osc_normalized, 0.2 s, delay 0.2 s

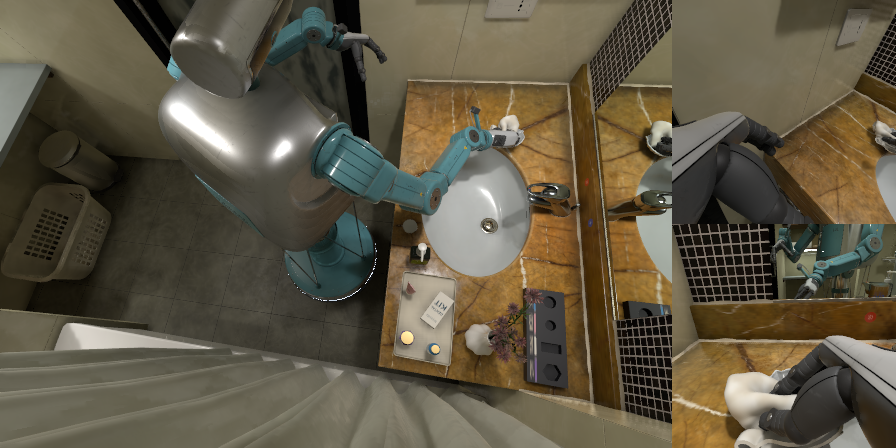R 613 -392 834, 70 13 -71, 27 -96 10, 10, tips 17 29 125, 21 52 126, 5 56 124. L 455 32 1031, -11 -71 -70, -96 -9 25, 96, tips 15 12 123, 21 -106 124, 4 -106 125. Base. Camera -184 -481 1880, 18 31 -93, 62 -77 -13

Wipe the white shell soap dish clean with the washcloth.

[0.069, -0.102, -0.001, 0.000, 0.000, 0.000, 1.00, 0.000, 0.000, 0.000, 0.000, 0.000, 0.000, 0.000, 0.000, 0.000, 0.000, 0.000, 0.000, 0.000, 0.000, 0.000, -1.00, 0.000, 0.000, 0.000, 0.000, 0.000, 0.000, 0.000, 0.000, 0.000, 0.000, 0.000, 0.000]
